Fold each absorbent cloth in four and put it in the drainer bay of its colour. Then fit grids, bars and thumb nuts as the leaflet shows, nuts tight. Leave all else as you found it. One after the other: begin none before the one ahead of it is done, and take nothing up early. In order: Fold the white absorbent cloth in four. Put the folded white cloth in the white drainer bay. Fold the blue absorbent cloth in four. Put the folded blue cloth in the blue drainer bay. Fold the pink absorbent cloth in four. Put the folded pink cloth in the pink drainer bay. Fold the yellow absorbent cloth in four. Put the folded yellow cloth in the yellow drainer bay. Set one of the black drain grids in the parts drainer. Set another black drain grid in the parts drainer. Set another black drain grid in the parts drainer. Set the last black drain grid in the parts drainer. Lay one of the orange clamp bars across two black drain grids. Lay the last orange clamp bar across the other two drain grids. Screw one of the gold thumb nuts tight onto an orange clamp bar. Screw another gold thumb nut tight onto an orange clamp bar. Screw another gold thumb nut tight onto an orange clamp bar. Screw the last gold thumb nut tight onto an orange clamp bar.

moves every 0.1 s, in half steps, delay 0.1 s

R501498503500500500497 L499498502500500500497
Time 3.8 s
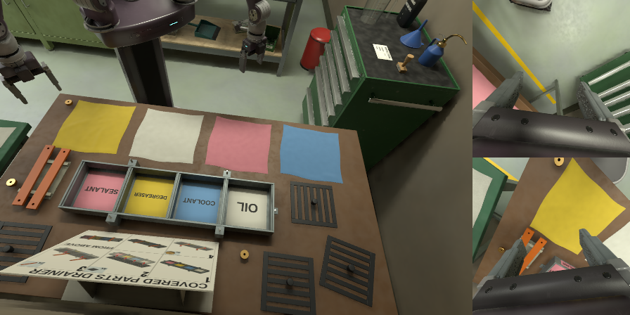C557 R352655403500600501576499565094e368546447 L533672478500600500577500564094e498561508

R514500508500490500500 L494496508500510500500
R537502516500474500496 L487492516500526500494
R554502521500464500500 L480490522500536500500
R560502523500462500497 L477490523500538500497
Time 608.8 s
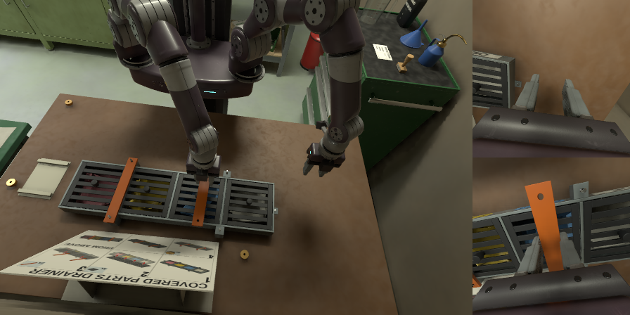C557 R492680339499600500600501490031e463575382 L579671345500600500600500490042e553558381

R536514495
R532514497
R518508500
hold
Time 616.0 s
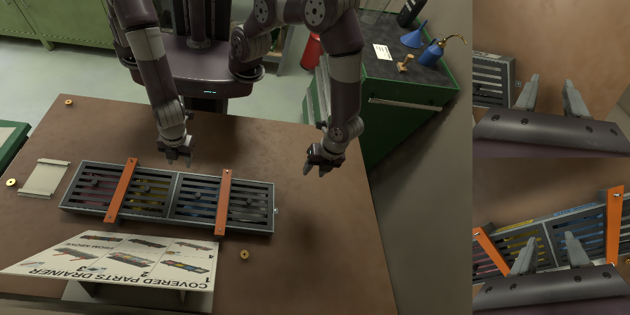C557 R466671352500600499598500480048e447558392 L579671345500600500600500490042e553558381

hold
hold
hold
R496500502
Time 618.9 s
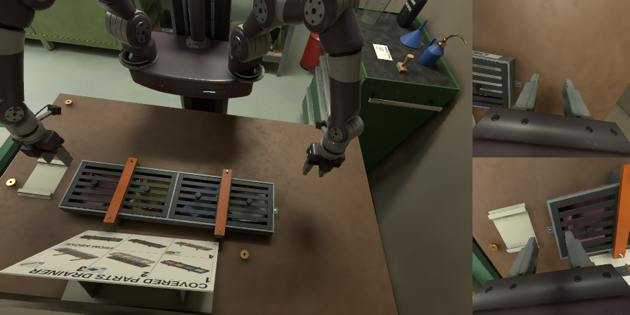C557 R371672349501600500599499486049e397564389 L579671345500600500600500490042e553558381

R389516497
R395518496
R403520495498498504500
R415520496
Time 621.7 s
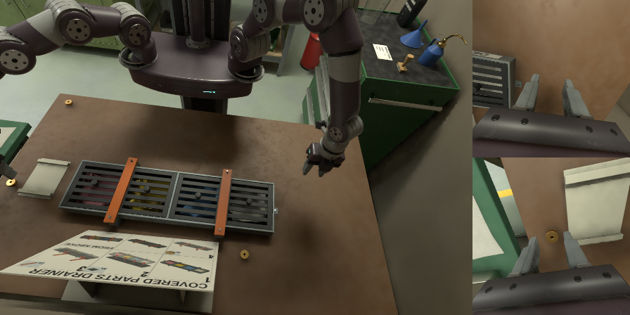C557 R325693345500600500600500490044e370600385 L579670345500600500600500490042e553558381

R499520494500500500495e495518492
R499526492
R499526494
R500520498
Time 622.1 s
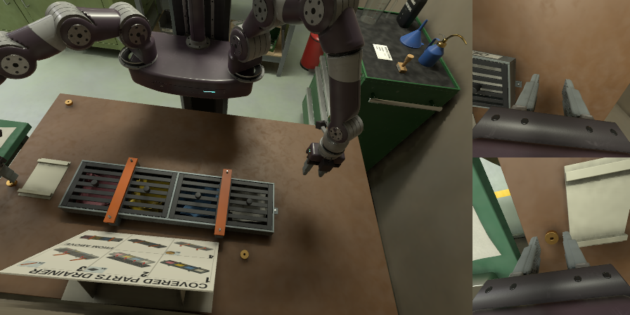C557 R325697343500600501600500490041e369605384 L578670345500600500600500490042e553558381

R502518502
R500514502
R500514502498500502503
R500510500
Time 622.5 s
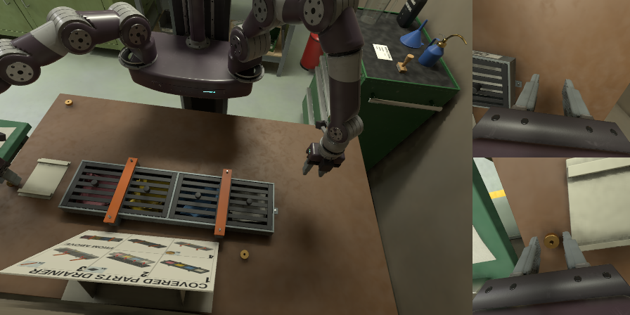C557 R325701343500600500600500490041e369608384 L579670345500600500600500490042e553558381

R502508502500500500500
R502504502500500500496
R500500502
hold
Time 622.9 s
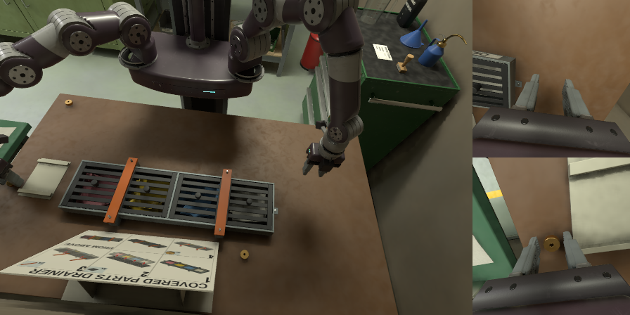C557 R325703343500600500600500490040e369610384 L578670345500600500600500490042e553558381

hold
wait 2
R502498502500500500492
R502500502500500500481
hold
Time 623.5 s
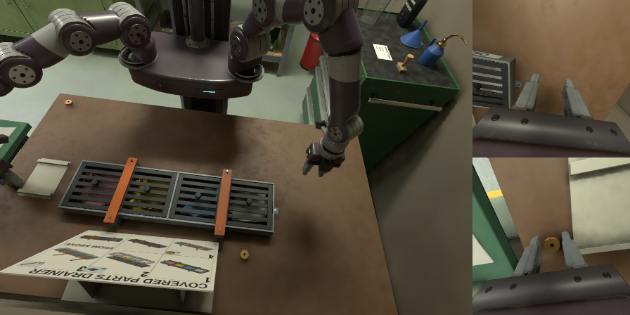C557 R325703343500600500600500490027e369610384 L579670345500600500600500490042e553558381

hold
hold
R502500502500500500490
R502500502500500500490
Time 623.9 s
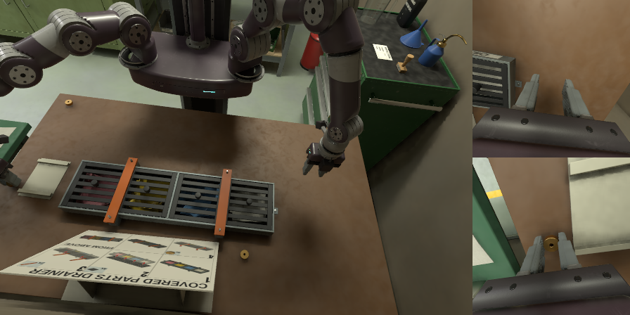C557 R325703343500600500600500490026e369610384 L579670345500600500600500490042e553558381

R502500502500500500490
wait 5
R502486504
R503472506
R501460508
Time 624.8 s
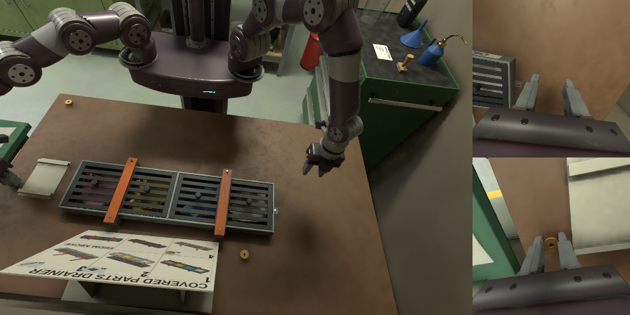C557 R325700343500600500600500490026e369607384 L578670345500600500600500490042e553558381

R503460512
R511456515
R522452518
R538448520
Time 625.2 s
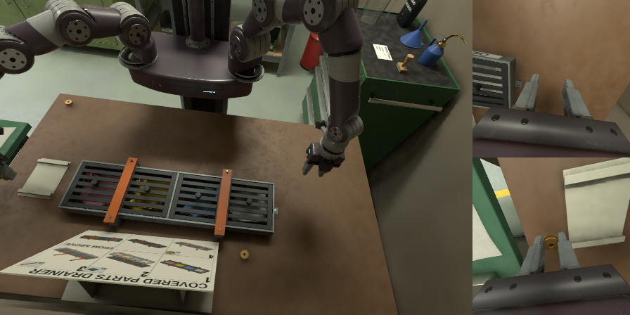C557 R327692346499600500600501490026e370595385 L578670345500600500600500490042e553558381

R552448523
R567450524
R575452525
R577460523
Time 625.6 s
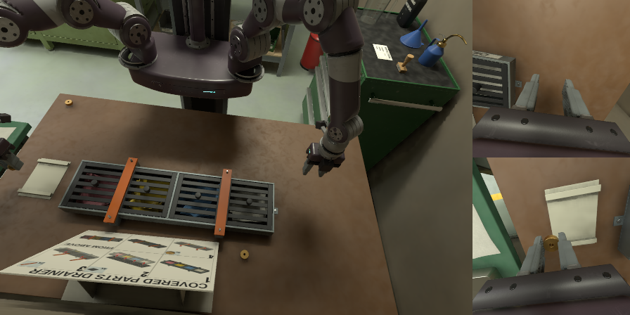C557 R339682351499600500600501490026e377578388 L579670345500600500600500490042e553558381

R578468521
R578478517
R580484514
R586488514
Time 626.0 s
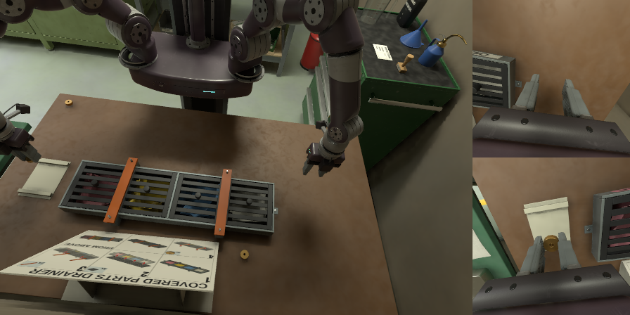C557 R355677354499600500599501490026e387567390 L579670345500600500600500490042e553558381

R594490513
R600490512
R601490510
R605490508
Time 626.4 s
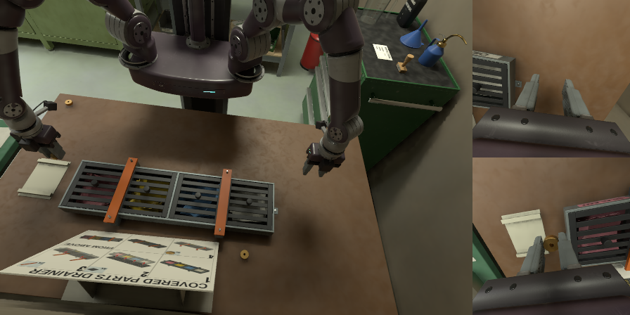C557 R375675357499600500599501490026e398560391 L579671345500600500600500490042e553558381

R609492508500500496500
R611494507
R611494505
R611494505
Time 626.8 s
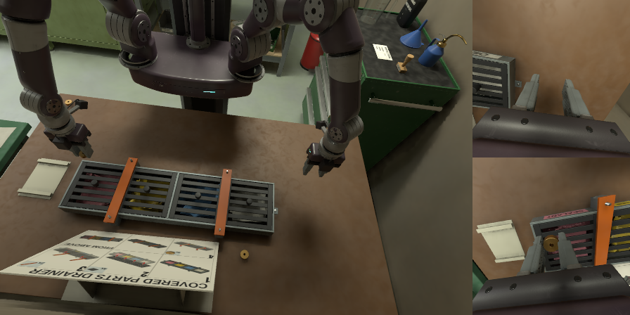C557 R398673358499600500599501490026e410556392 L579671345500600500600500490042e553558381

R611496503
R609498502
R606498500
R604498498
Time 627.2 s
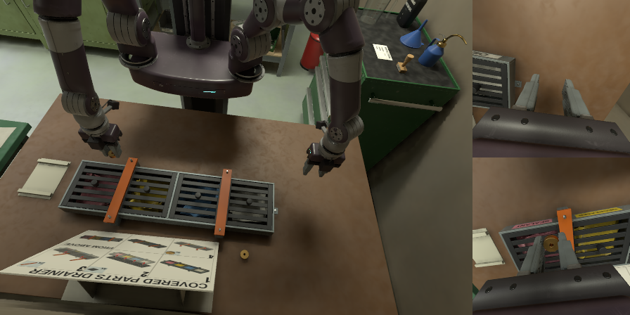C557 R420673359499600500599501490026e423554392 L579671345500600500600500490042e553558381

R606500498
R606502498
R608502498
R610502497
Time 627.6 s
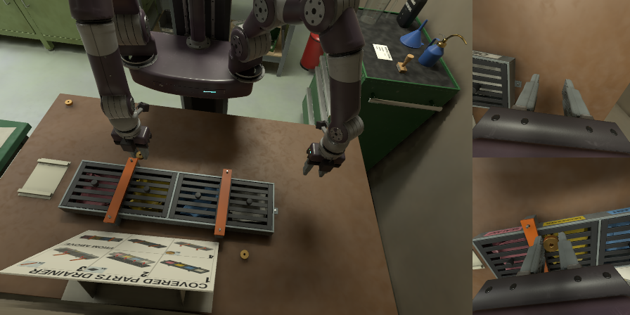C557 R442673358498600500599502490026e436554391 L579671345500600500600500490042e553558381

R612502495
R612504495
R608504496
R604506496
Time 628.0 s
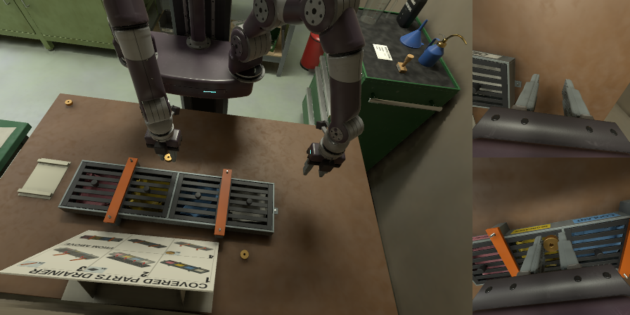C557 R465674357498600501599502490026e449557390 L579671345500600500600500490042e553558381

R598504497
R592504497
R588504496
R578504494
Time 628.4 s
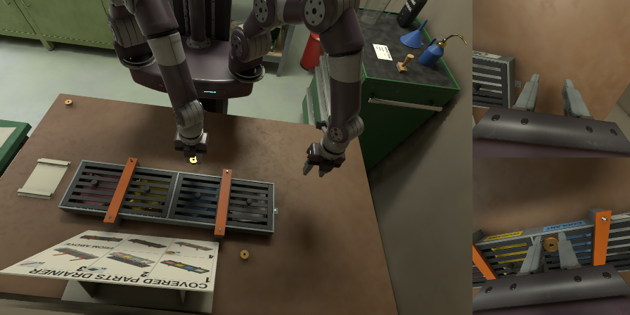C557 R484676356499600501599501490026e460562390 L579671345500600500600500490042e553558381

R568504495
R558504496
R552504497
R546504498
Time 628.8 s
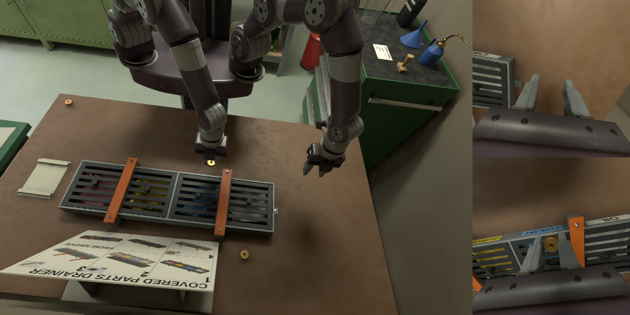C557 R497677355499600501599501490026e467567390 L579671345500600500600500490042e553558381

R542504498
R538504498
R534504499
R528504499
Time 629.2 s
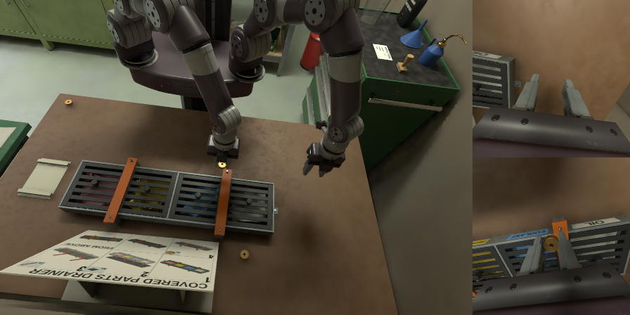C557 R505678355499600501599501490026e472571389 L579671345500600500600500490042e553558381

R522504500
hold
R502498502
hold
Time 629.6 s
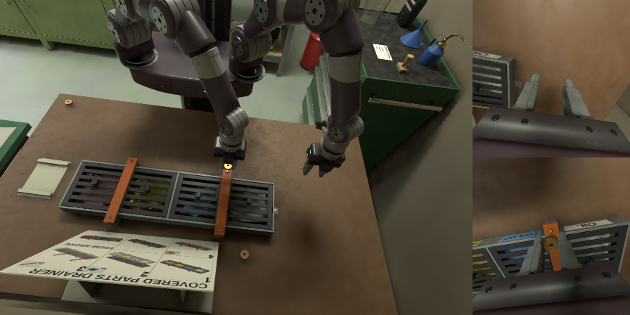C557 R508679354499600500599501490026e473572389 L579671345500600500600500490042e553558381

hold
hold
hold
R496498502
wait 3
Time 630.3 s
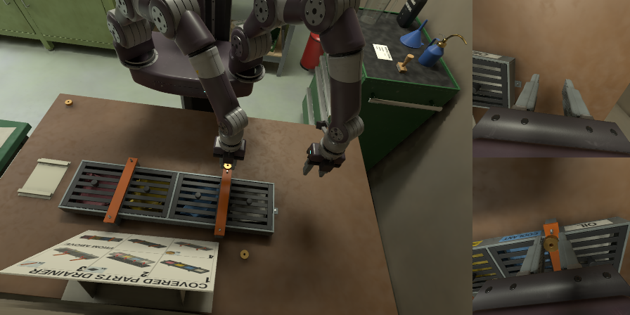C557 R508679354499600500599501490026e473572389 L579671345500600500600500490042e553558381

R498506502
R498514502
R498520502
R498520502
R498518502498500498500
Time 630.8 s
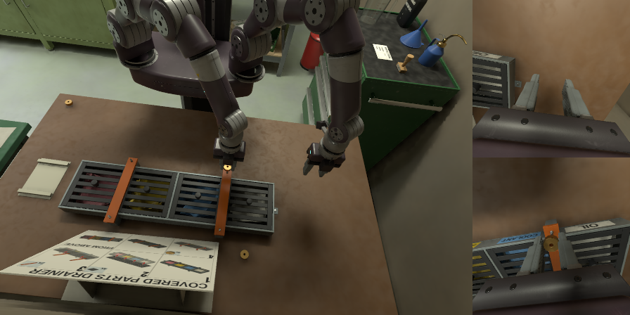C557 R508683354499600501599501490026e474575388 L579671345500600500600500490042e553558381

R498516504
R496512504
R498506502
R498502502
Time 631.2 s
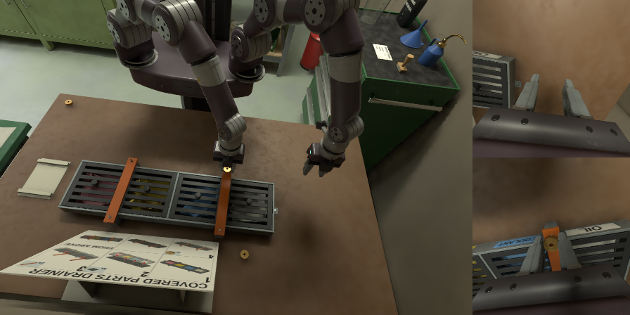C557 R508686355500600500599500490026e474576388 L579671345500600500600500490042e553558381

R498504502
R498504502
R498502500
R498502500
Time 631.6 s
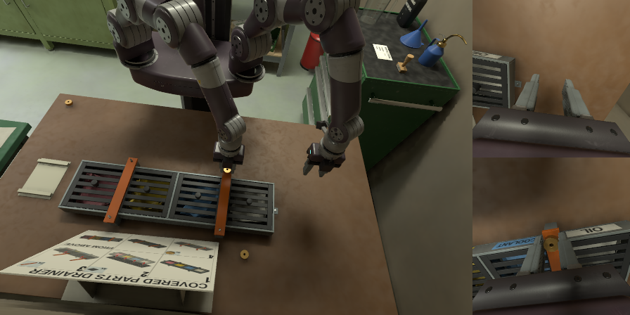C557 R508687355500600500599500490026e475577388 L579671345500600500600500490042e553558381

R498502502
hold
hold
hold
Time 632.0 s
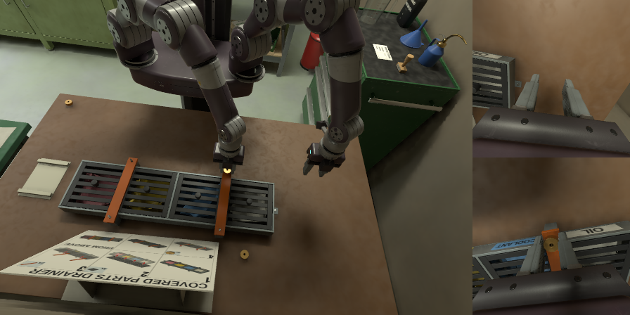C557 R508688355500600500599500490026e475578388 L579671345500600500600500490042e553558381

R498500502
hold
R496500500
R496500502
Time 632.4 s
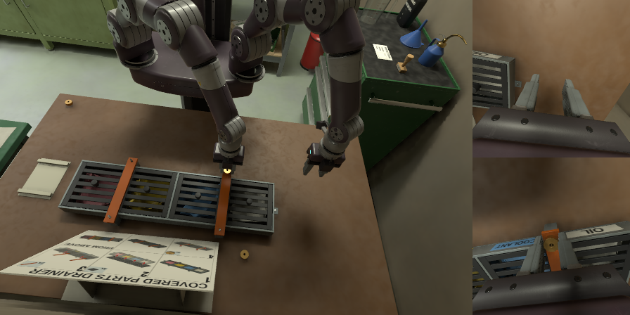C557 R508688355500600500599500490026e475578388 L579671345500600500600500490042e553558381

R496502502
R496502502
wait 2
R496502502500530500500
R496502502500562500500
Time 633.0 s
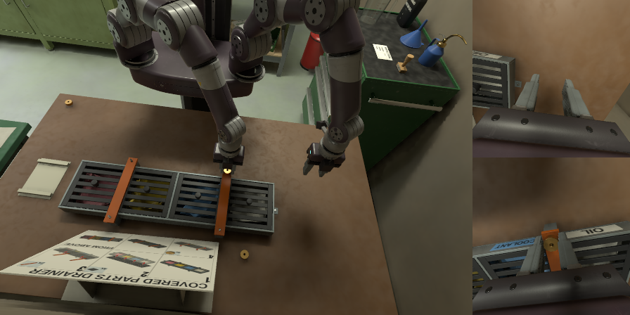C557 R508688355500600500599500488026e475578388 L579671345500600500600500490042e553558381

R496502502500578500500
R496502502500580500500
R494502503500580500500
R494502503500580498500
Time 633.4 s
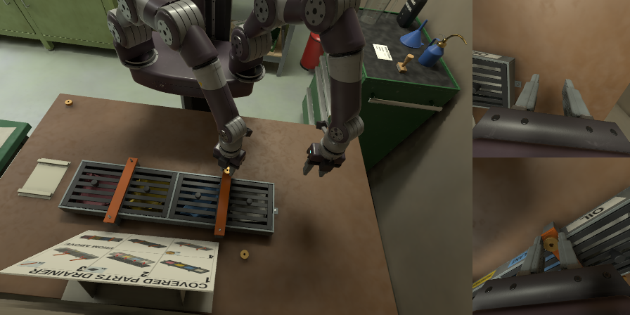C557 R508688355500600500579500438026e475578388 L579671345500600500600500490042e553558381

R494502503500578498500
R494502503500580500500
R492502503500580500500
R492502505500580500500
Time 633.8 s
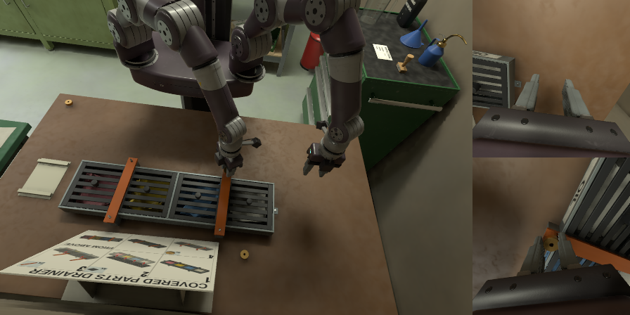C557 R508688354500600500533500406026e475578387 L579671345500600500600500490042e553558381

R492502505502580500500
R492502505502580500500
R493502507500578500500
R493502507500574502500
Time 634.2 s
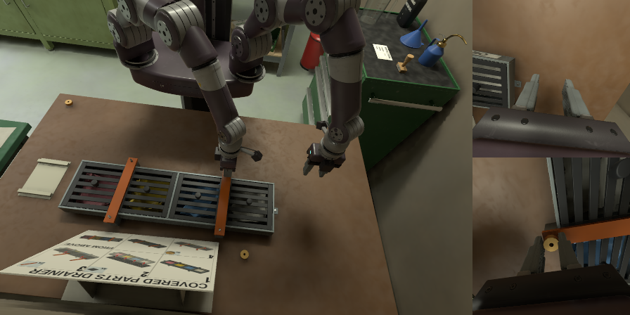C557 R508688354501600500477500403026e475578387 L579671345500600500600500490042e553558381

R493502507502548502500
hold
R493502507502504502500
hold
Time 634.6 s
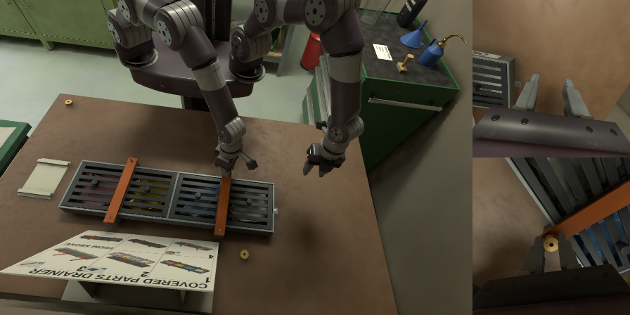C557 R508688354501600500451500413026e475578387 L579671345500600500600500490042e553558381

hold
R495500507
R496498504
hold
R496498504500500500514
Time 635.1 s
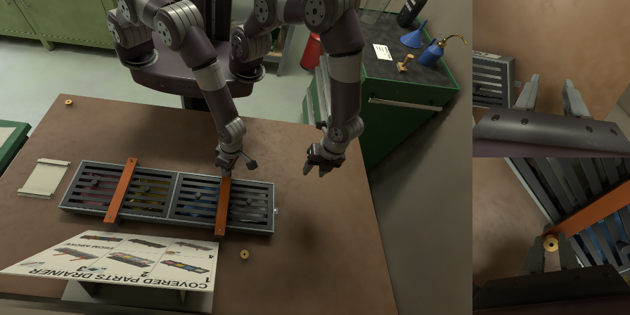C557 R508688354500600500451500413026e475578387 L579671345500600500600500490042e553558381

R496498504500500500511
hold
hold
R498498502500494500500
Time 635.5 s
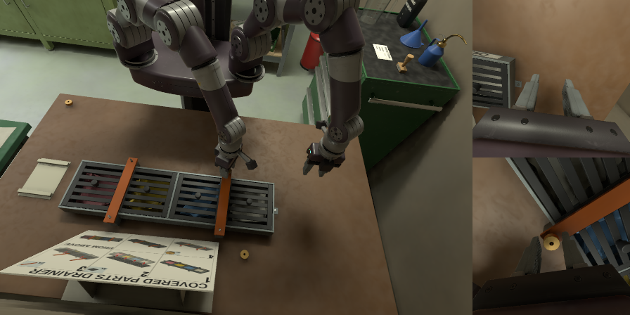C557 R508688354500600500451500413037e475578387 L579671345500600500600500490042e553558381

R496498502500458500500
R496498502500418500500
R496498502500396500500
R498498502500388500500
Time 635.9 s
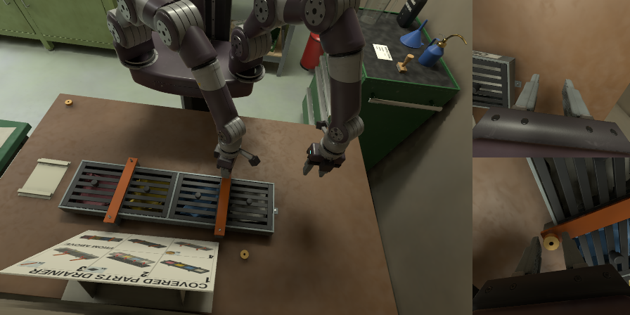C557 R508688354500600500488500401037e475578387 L579671345500600500600500490042e553558381

R498498502500386502500
R498498502498384502500
R498498502500386500500
R498498502500386500500
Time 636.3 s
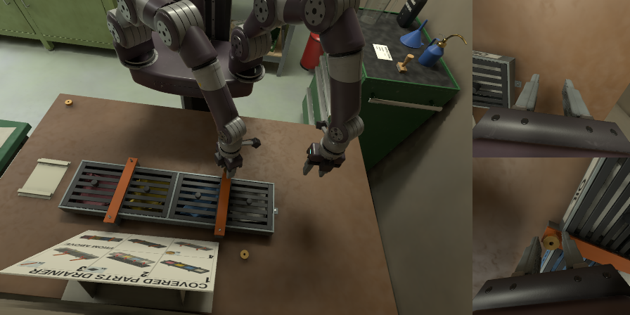C557 R508688354500600500565500424037e475578387 L579671345500600500600500490042e553558381

R498498502500388500500
R498498502500388500500
R498498502500386500500
R498498502500386500500
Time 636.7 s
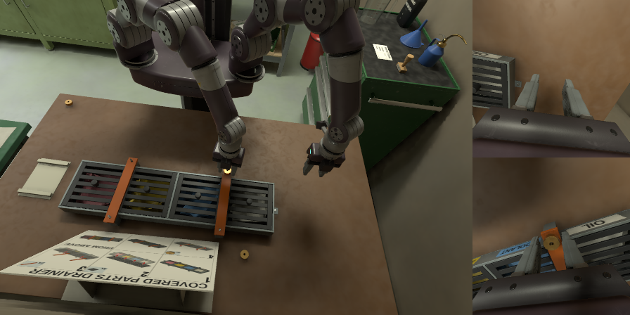C557 R508688354500600500600500495037e475578387 L579671345500600500600500490042e553558381

R498498502498386502500
R498498502498386502500
R498498502500386500500
R496498502500388500500
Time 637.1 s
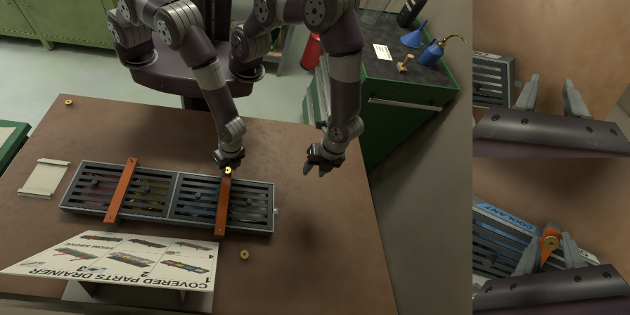C557 R508688354500600500571500571037e475578387 L579671345500600500600500490042e553558381

R496498502500386500500
R498498502500384502500
R500498502498384500500
R498500502498386500500
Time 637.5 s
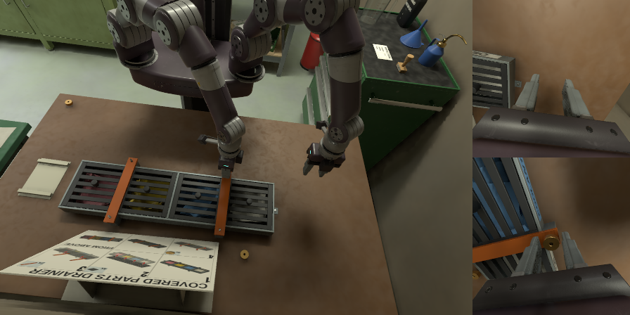C557 R508688354500600500495500600037e475578387 L579671345500600500600500490042e553558381

R498498502500388500500
R498498502500386502500
R498498502498384500500
R498498502498386500500
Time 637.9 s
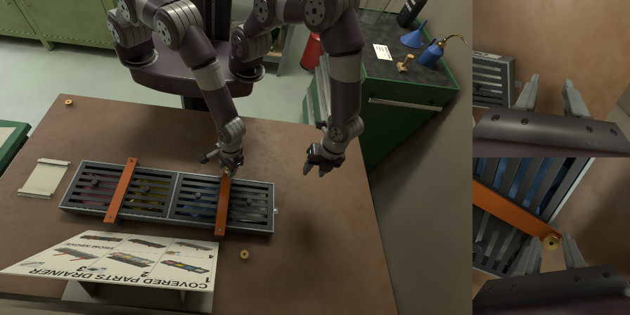C557 R508688354500600500424500565037e475578387 L579671345500600500600500490042e553558381

R498498502500386500500
R498498502500388500500
R498498502500386500500
R498498502498392500500
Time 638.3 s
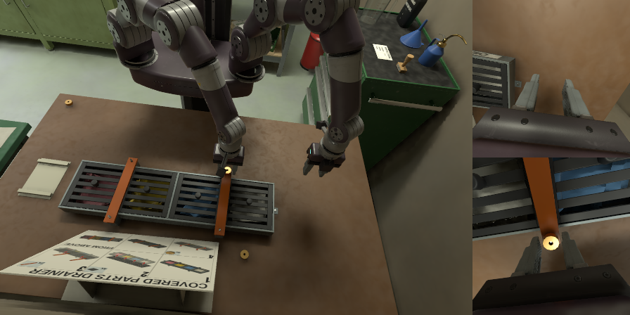C557 R508688354500600500401500488037e475578387 L579671345500600500600500490042e553558381

R498498502498432500500
R498498502500474500500
hold
hold
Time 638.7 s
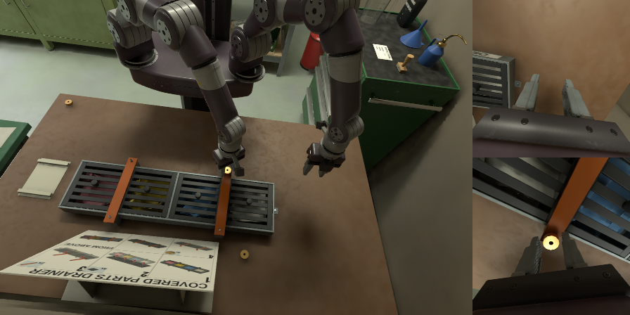C557 R508688354500600500414500449037e475578387 L579671345500600500600500490042e553558381

R498498502500502500481
hold
hold
hold
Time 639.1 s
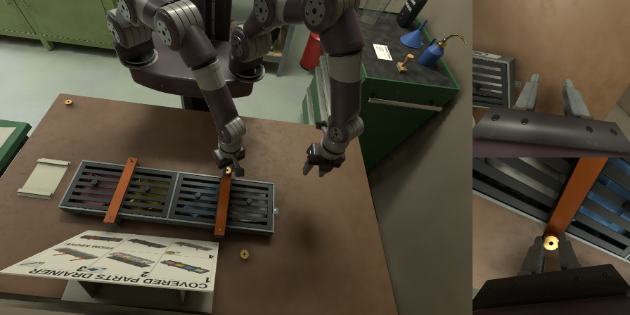C557 R508688354500600500414500449026e475578387 L579671345500600500600500490042e553558381

R498498502500500500490
R498498502500500500490
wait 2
R498500502500504500500
R498500502500528500500
R498500502500558500500
R498500502500584498500
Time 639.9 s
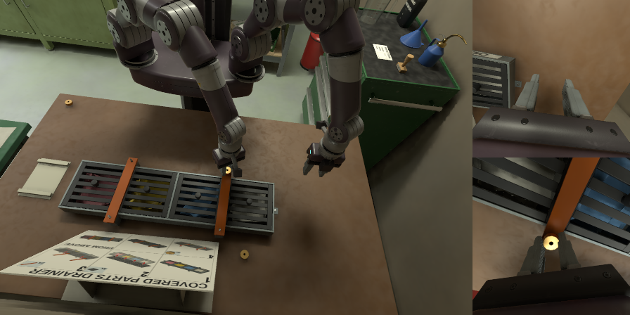C557 R508688354500600500405500468026e475578387 L579671345500600500600500490042e553558381

R498502502500600498500
R496502502500606500500
R496500502500608500500
R496502502500610500500
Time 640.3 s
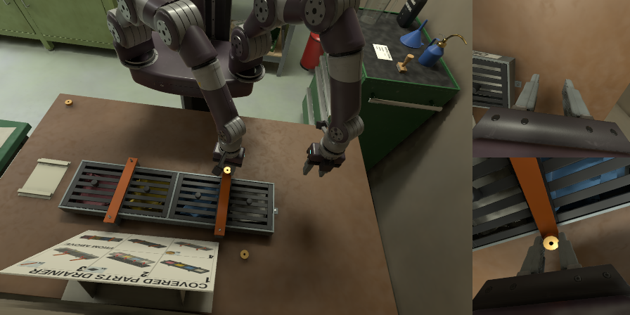C557 R508688354500600500409500541026e475578387 L579671345500600500600500490042e553558381

R496502502500608500500
R496502502500608498500
R496502502500606498500
R496502502500608500500
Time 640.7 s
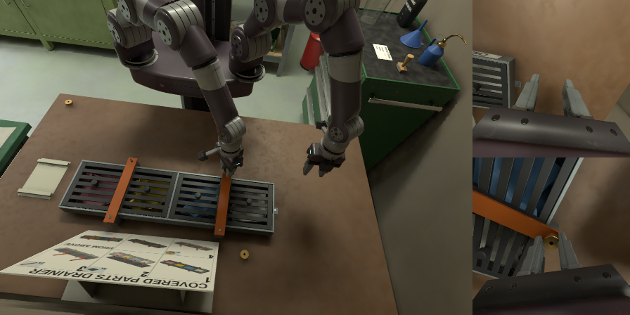C557 R508688354500600500465500594026e475578387 L579671345500600500600500490042e553558381

R496502502502608500500
R496502502502606498500
R496502502500608500500
R496502502500608500500
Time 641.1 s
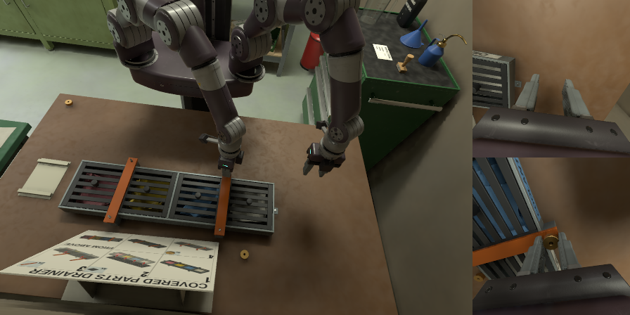C557 R508688354500600500541500591026e475578387 L579671345500600500600500490042e553558381

R496502502500610500500
R496502502500608498500
R496502504500608498500
R496502504502608498500
